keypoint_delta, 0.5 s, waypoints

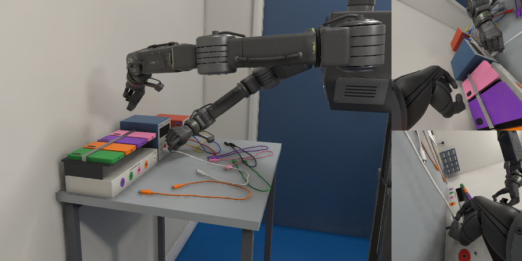R -93 398 1297, -63 75 -19, -27 -44 -86, 0, tips 17 31 90, 16 46 91, 6 38 53, -8 36 48, -19 35 43. L -211 232 1211, -42 91 3, -8 0 -100, 6, tips 14 -26 90, 15 -52 91, 5 -36 62, -8 -34 56, -18 -33 50. Base. Camera 1255, 0 24 97, 100 -1 0

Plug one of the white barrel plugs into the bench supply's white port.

R488502504499500501499500501t499506497i500494498m500500500r500500500l500500501 L499501501500500494501500503t500500500i500500500m500500501r500499500l500500500 B500500500
